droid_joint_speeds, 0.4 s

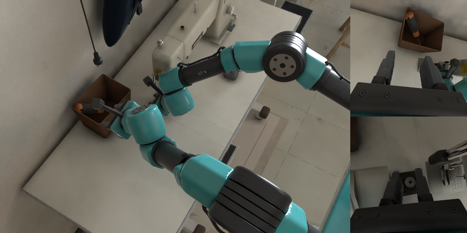R joints -10 70 63 100 -32 62, 835 -70 17, 64 -18 -74, 2 -97 25, 25. L joints -2 41 98 -124 10 -60, 807 162 250, 72 -12 -68, 1 -98 19, 48. Camera 343 551 1203, 29 -43 -85, -84 -54 -1

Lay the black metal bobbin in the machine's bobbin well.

[-0.08, -0.20, 0.31, -0.13, -0.04, 0.22, 0.73, 0.00, 0.00, 0.00, 0.00, 0.00, 0.00, 0.49]
